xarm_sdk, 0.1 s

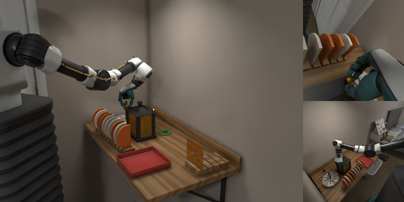R 558 -257 173, 0 0 -100, -16 99 0, 17, tips 15 29 124, 23 62 125, 6 62 125, -10 40 66, -21 39 59. Base. Camera -753 -986 666, 87 38 -30, 40 -92 -1
arm.set_servo_cartesian([558.2, -256.8, 172.6, -179.9, -0.2, -170.7])
arm.set_gripper_position(155)
arm.move_thumb(15.1, 29.4, 124.2)
arm.move_index(23.4, 62.1, 125.4)
arm.move_middle(6.2, 61.6, 124.7)
arm.move_ring(-10.3, 40.0, 65.5)
arm.move_little(-21.4, 39.0, 59.0)
base.move(0.0, 0.0, 0.0)

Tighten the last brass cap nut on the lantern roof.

arm.set_servo_cartesian([557.9, -257.3, 171.9, -180.0, -0.2, -186.2])
arm.set_gripper_position(3)
arm.move_thumb(16.0, 40.4, 121.3)
arm.move_index(22.9, 58.6, 124.3)
arm.move_middle(6.2, 58.3, 123.3)
arm.move_ring(-10.3, 40.0, 62.7)
arm.move_little(-20.5, 39.0, 56.2)
